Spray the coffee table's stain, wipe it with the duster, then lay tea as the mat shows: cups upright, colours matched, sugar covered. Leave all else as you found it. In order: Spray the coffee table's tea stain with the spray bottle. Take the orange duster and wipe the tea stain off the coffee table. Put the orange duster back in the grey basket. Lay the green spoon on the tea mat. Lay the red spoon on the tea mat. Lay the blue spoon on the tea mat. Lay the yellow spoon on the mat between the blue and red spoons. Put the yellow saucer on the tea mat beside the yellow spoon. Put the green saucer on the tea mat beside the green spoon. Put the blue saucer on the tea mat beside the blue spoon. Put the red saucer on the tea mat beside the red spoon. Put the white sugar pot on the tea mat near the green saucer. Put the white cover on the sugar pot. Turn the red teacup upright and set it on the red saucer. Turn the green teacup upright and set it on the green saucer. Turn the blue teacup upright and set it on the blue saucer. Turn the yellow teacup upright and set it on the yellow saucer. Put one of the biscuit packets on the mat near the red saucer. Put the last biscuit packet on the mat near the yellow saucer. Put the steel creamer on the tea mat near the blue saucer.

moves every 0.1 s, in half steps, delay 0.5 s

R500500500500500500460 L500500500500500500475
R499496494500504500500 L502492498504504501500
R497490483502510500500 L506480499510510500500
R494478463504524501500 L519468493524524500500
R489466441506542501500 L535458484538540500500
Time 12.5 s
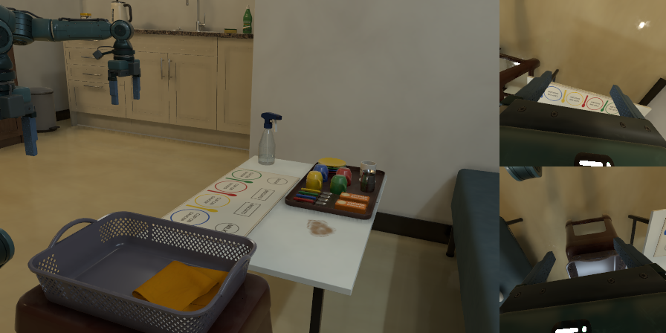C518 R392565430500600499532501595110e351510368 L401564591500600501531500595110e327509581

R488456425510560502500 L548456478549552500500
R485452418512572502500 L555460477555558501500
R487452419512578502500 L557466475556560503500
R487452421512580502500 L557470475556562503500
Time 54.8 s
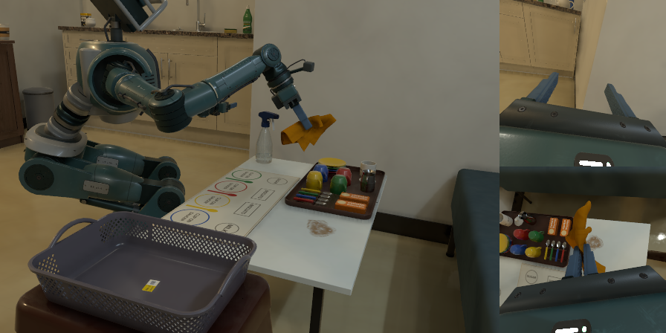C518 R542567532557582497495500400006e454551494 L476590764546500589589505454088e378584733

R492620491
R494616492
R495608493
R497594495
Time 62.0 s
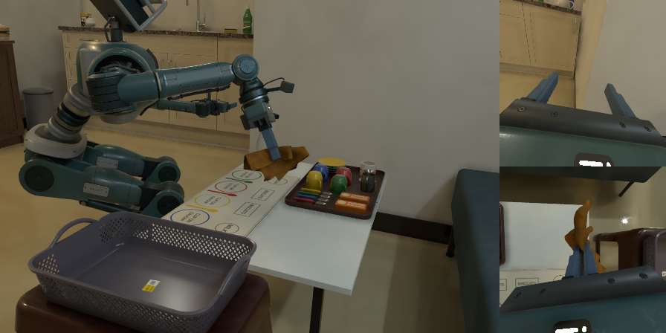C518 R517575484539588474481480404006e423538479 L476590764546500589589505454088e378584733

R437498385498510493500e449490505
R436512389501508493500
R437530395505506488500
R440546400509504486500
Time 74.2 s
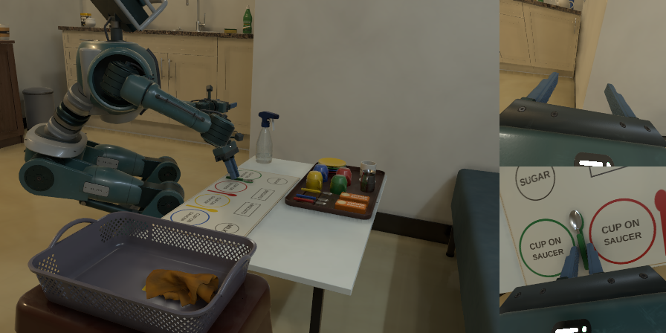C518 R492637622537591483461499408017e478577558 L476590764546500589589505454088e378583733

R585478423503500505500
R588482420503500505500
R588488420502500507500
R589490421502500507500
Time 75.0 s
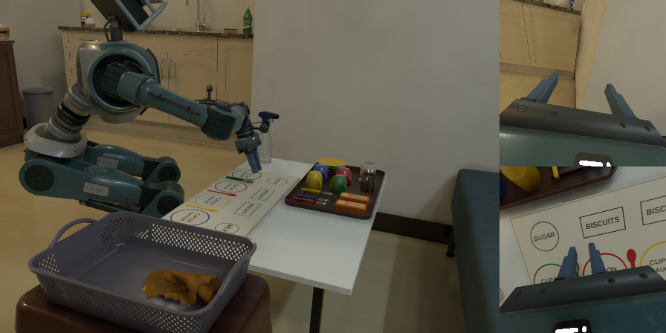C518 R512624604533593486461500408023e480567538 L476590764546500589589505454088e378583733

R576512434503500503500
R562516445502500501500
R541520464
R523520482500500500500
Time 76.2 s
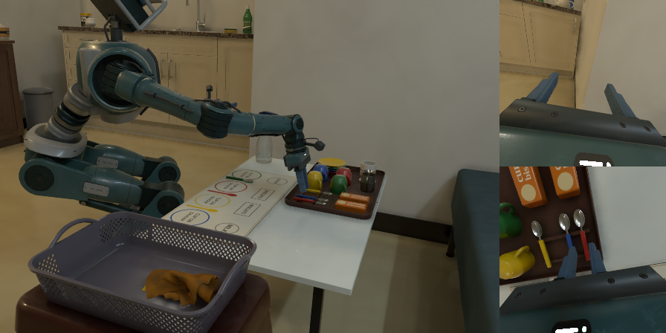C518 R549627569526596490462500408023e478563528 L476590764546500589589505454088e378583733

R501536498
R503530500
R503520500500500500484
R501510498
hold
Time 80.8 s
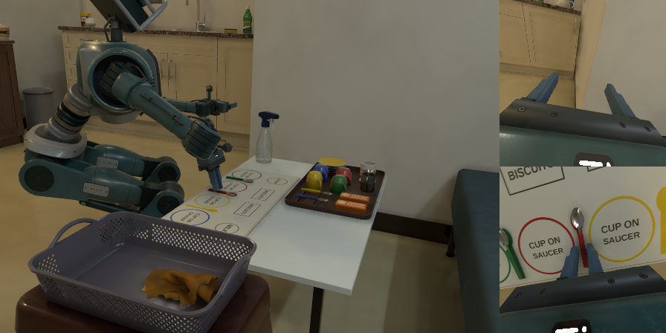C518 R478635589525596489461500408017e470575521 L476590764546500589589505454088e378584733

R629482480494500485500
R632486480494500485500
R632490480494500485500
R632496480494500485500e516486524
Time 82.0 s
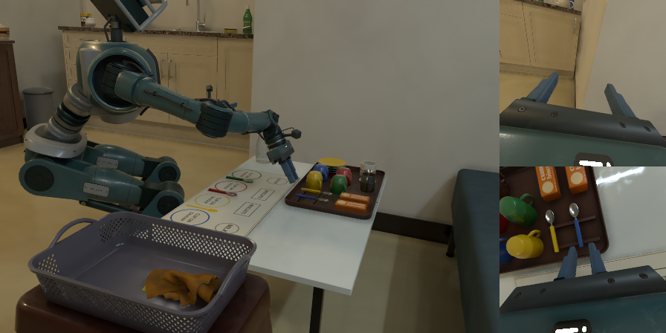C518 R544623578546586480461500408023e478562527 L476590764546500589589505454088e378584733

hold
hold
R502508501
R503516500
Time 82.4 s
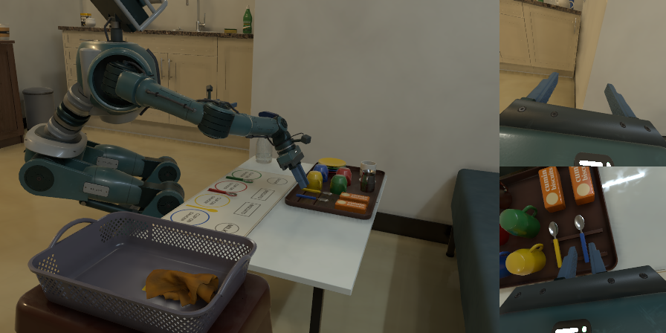C518 R551626577549585480461500408023e479563531 L476590764546500589589505454088e378584733

R506526499
R507530498
R507530498
R505524497
R504518498
R503512500500500500484
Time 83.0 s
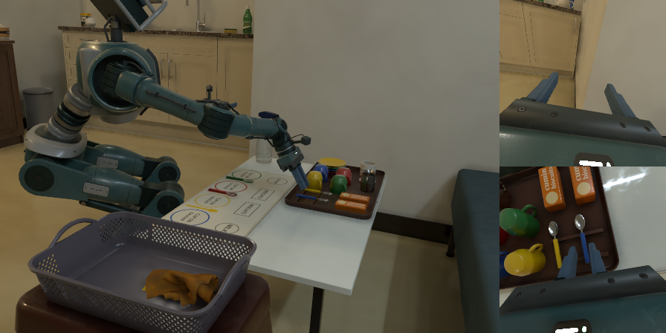C518 R551627577549585480461500408023e479564531 L476590764546500589589505454088e378584733

R503506500
R501502498
hold
hold
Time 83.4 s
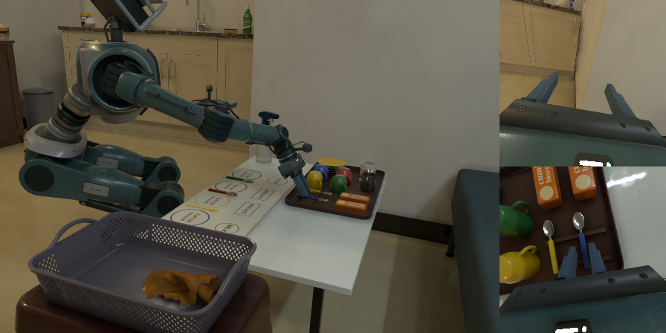C518 R553633576549585480461500408023e479567533 L476590764546500589589505454088e378584733

R500502500500500500497
R500500500 L500498500
R500490500 L500488500
R500476500 L500470500
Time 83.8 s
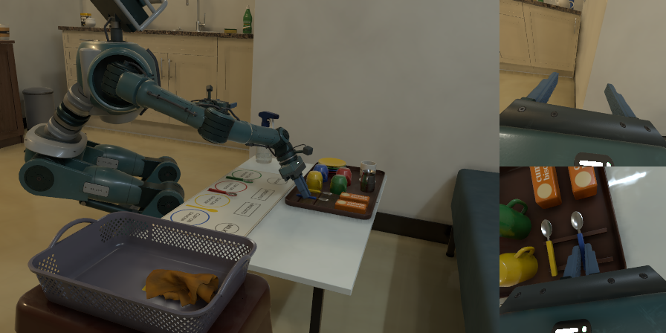C518 R553635576549585480461500408009e479568534 L476590764546500589589505454088e378584733

R500456500 L497442497
R500446500 L495418493
R502450501 L486396486
R501466498 L478386476
R501484498 L475396474
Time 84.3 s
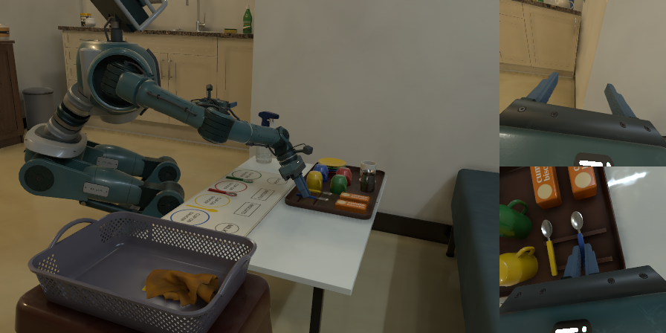C518 R553634576549585480462500408009e479567534 L476589764546500589589505454088e378583733

R500496500 L476416475
L483442483
L489464488
L494484495
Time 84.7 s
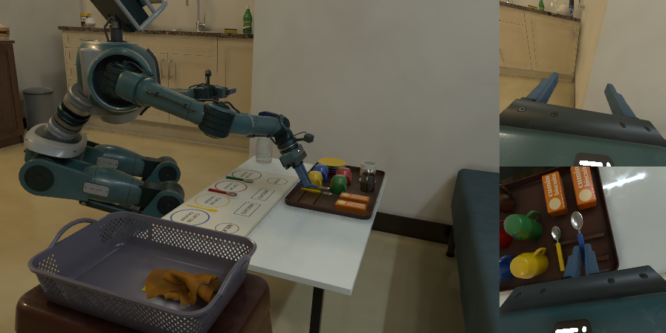C518 R553625576549585480462500408009e479563531 L475573763546500589589505454088e378577737

hold
hold
hold
hold
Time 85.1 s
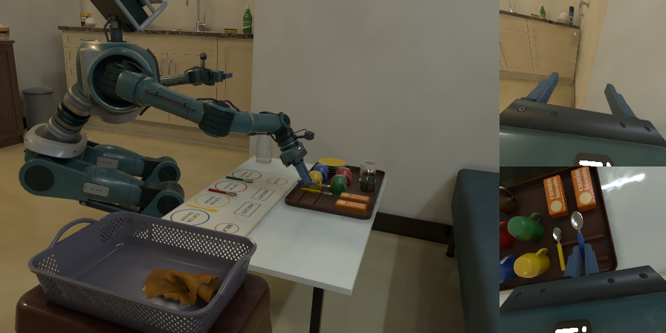C518 R553622576549585480461500408009e479562531 L470555758546500589588505454088e378568740

hold
B500501496
B499504490
B499507482
B499511475
B499514468
B498517462
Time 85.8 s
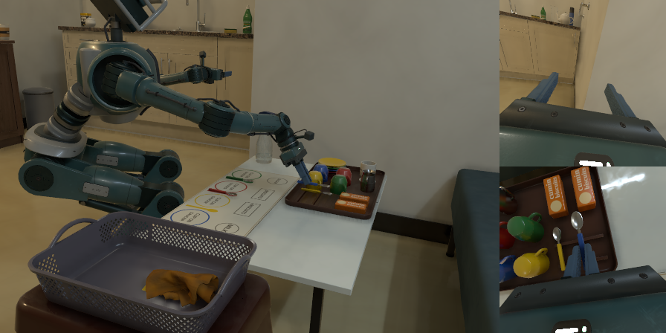C518 R553623576549585480461500408009e479562531 L469553757546500589589505454088e378568741

B498519454
B498521449
B498524442
B498527437
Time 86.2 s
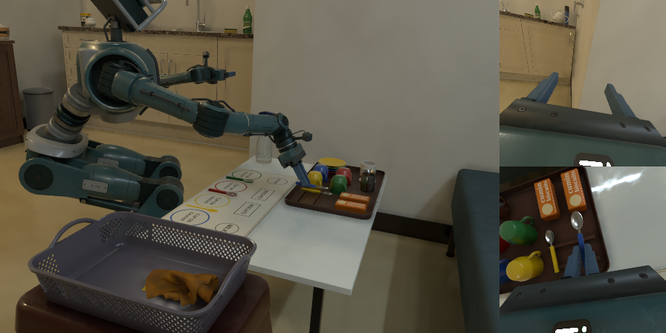C518 R551623572548585478458500409009e475562529 L474553756549500587587505451088e383568743

B498529433
B498530429
B498531425
B498533420
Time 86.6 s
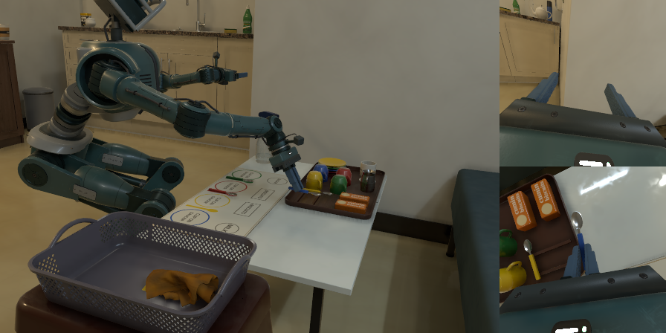C518 R543623559545585472448500415009e461562525 L489553751559500580580505441088e399568750

B498535418
B498536415
B499537414
B499537413
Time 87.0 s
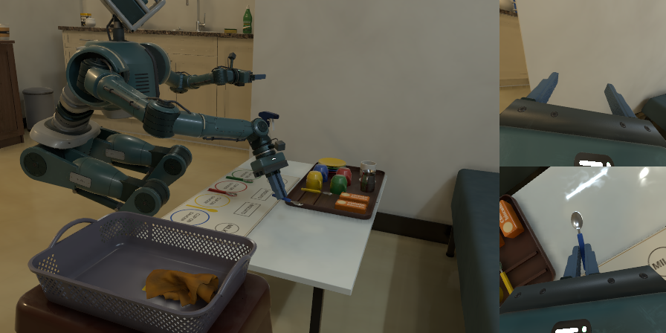C518 R526623539538585463431500428009e441562524 L514553738575500566566505425088e423568756

B498536414
B498536413
B498535416
B498535418
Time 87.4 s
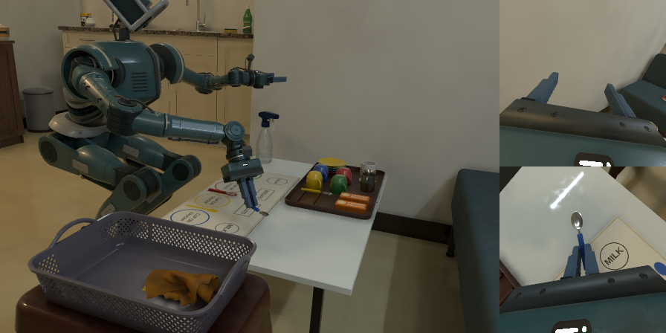C518 R502623521528585455415500447009e415562527 L538553718589500546546505411088e454568757

B498534421
B498533422
B498531425
B498529431
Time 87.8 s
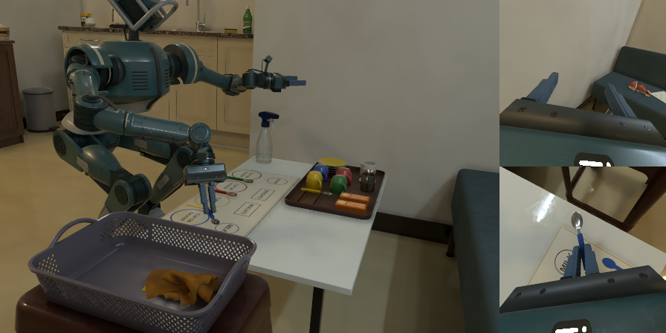C518 R476623510518585450406500467009e390562537 L555553694597500525525505403088e486568749

B498527436
B498525441
B498523445
B499520452
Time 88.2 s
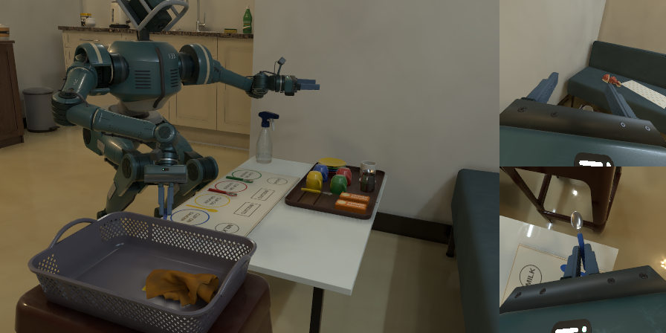C518 R443623505504585447400500494009e370562552 L569553661600500498498505400088e513568735

B499518458
B499515465
B498512472
B499508479
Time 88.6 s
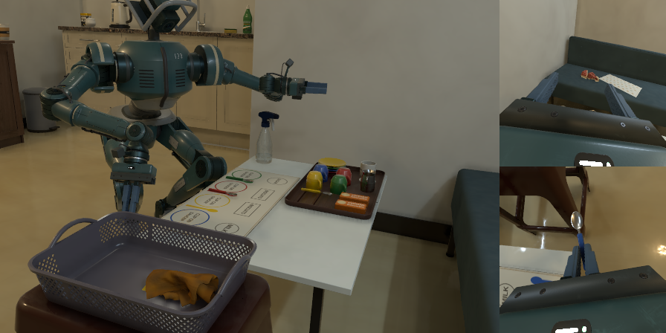C518 R422623507494585447401500511009e356562567 L572553638598500481481505402088e533568719

B499505486
hold
hold
hold
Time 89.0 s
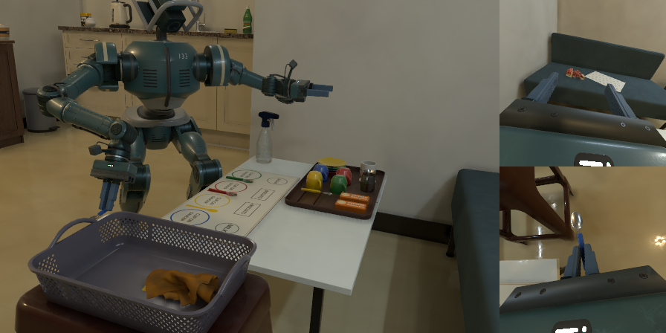C518 R405623511487585449403500525009e349562578 L572553620595500467468505406088e543568707

hold
R510500501500494500500
R525500503500486500500
R544500504500474500500
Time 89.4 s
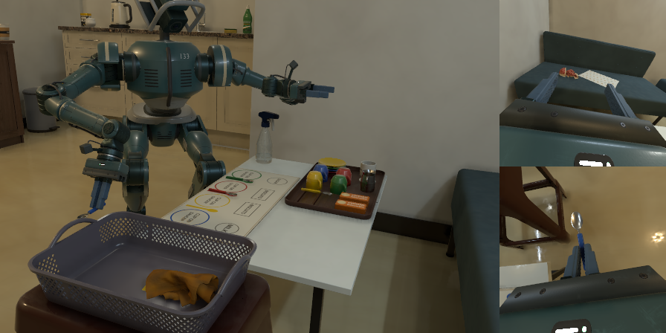C518 R398623513484585449405500530009e347562583 L571553613593500462462505408088e547568702

R555498507500462500500
R562498509500454500500
R561500507500452500500
R558502507499454499500
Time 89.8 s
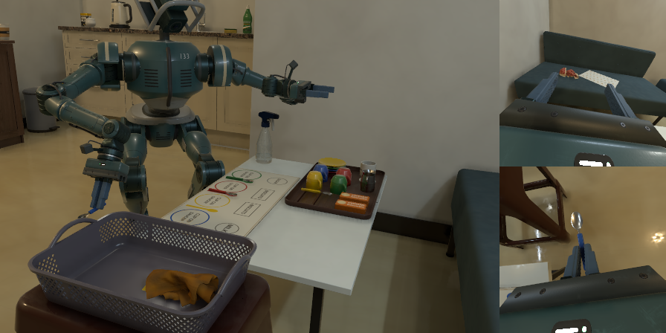C518 R399623513485585449404500529009e347562582 L571553613593500462462505408088e546568703

R552502507499454499500
R552502510500452500500
R551502509500452500500
R551502509500452500500
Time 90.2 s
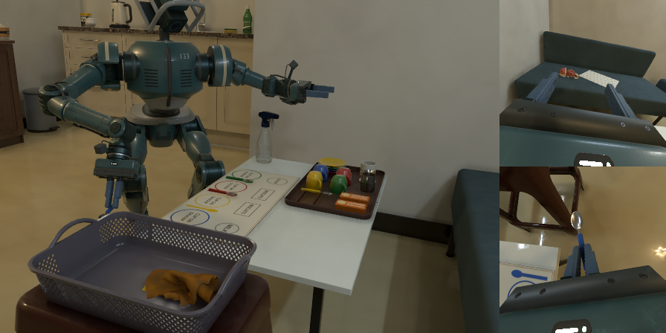C518 R408622514496585447400500508009e349562582 L571553613593500462462505408088e547568702

R551502509500452500500
R552504510499452499500
R551506511499452499500
R552508513500452500500
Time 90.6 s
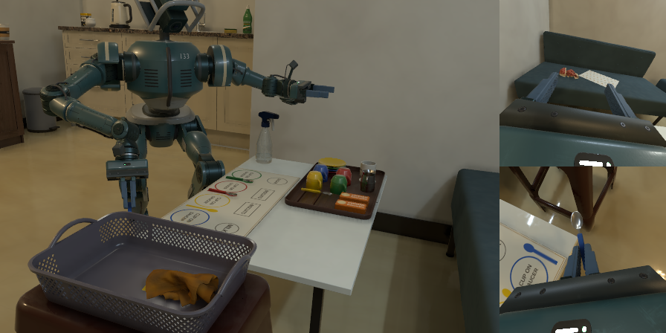C518 R422623516516585449405500469009e350563582 L571553613593500462462505408088e547568702

R555510513500452500500
R555516513500454500500
R552522513500458500500
R535522510500468500500
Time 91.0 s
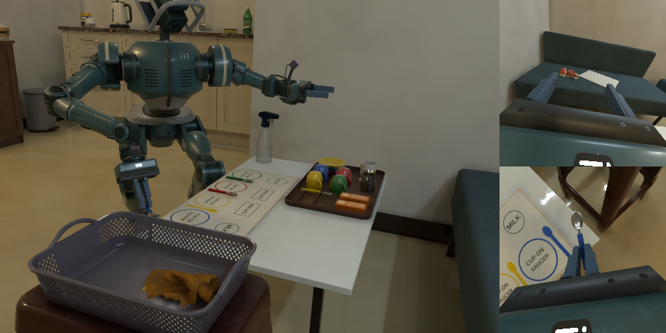C518 R431624518530585457419500442009e354563581 L571553613593500462462505408088e547568702

R518520507499480499500
R506512503499490499500
hold
R501500499
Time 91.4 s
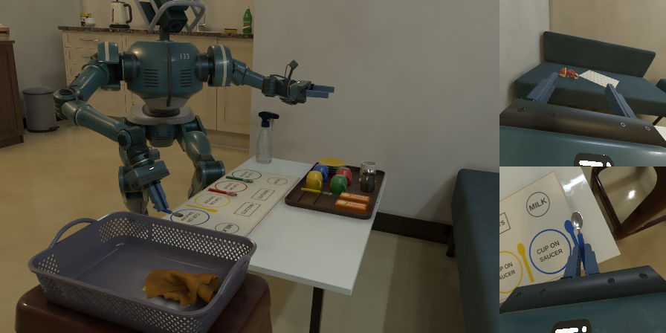C518 R444626520545585472447500416009e362565581 L571553613593500462462505408088e547568702

hold
R500500500
hold
hold
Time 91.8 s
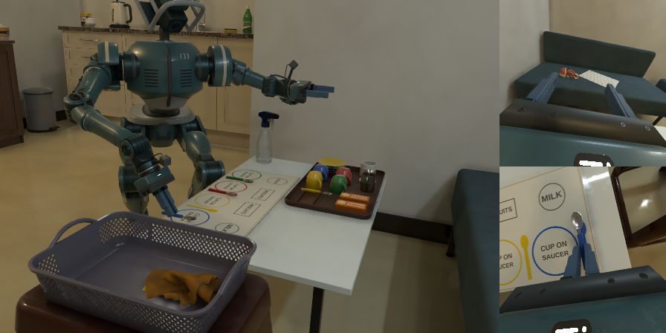C518 R449630522549585479461500408009e368568582 L571553613593500462462505408088e546568702

hold
R496508499
R493516499501500501500
R493524499
R497526500
R499522501500502500500
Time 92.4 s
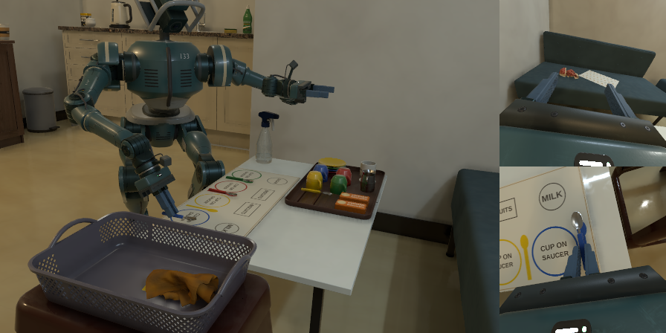C518 R449630522549584479462500408009e368568582 L571553613593500462462505408088e547568702

R500514500500502500508
hold
hold
hold
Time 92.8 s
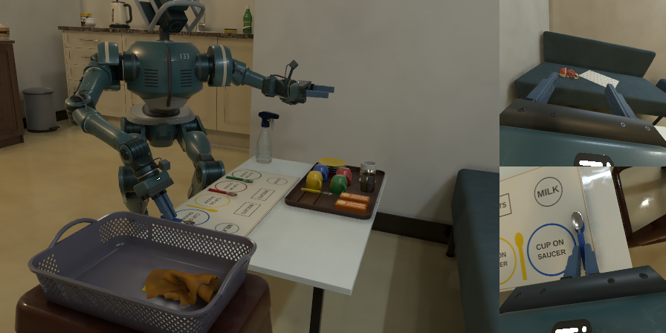C518 R448633522549585480462500408009e368569583 L571553613593500462462505408088e547568702

hold
hold
R496488501 L504498487497504500460
R493472504 L511496472496510501460
